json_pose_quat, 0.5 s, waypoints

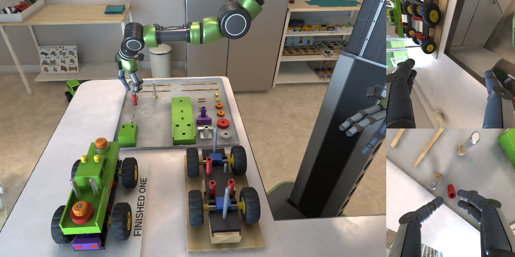R 550 -627 995, -1 5 -100, -26 97 5, 26, tips 0 -22 145, 12 21 147, -12 21 146. L 298 140 1100, 65 -24 -72, -68 25 -69, 126, tips 0 75 145, 12 -74 147, -12 -74 147. Base. Camera 965 287 1567, -49 -61 -63, -78 63 0
{"right": {"position": [0.550, -0.627, 0.995], "rotation": [0.000, -0.129, 0.991, 0.027], "gripper": 0.026, "thumb": [0.000, -0.022, 0.145], "index": [0.012, 0.021, 0.147], "middle": [-0.012, 0.021, 0.146]}, "left": {"position": [0.298, 0.140, 1.100], "rotation": [0.215, -0.532, 0.760, -0.306], "gripper": 0.126, "thumb": [0.000, 0.075, 0.145], "index": [0.012, -0.074, 0.147], "middle": [-0.012, -0.074, 0.147]}, "base": [0.000, 0.000, 0.000]}

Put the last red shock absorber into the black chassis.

{"right": {"position": [0.549, -0.624, 0.967], "rotation": [-0.006, -0.129, 0.991, 0.028], "gripper": 0.018, "thumb": [0.000, -0.018, 0.145], "index": [0.012, 0.016, 0.147], "middle": [-0.012, 0.017, 0.146]}, "left": {"rotation": [0.215, -0.532, 0.760, -0.307]}, "base": [0.000, 0.000, -0.001]}
